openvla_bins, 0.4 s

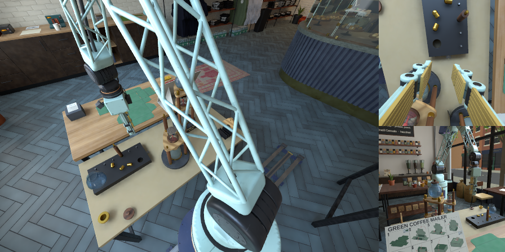R -333 11 796, 2 66 75, -40 -68 61, 45. Base. Camera 1661, 0 -66 -75

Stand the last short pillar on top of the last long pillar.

57 151 147 128 121 119 65 128 128 128
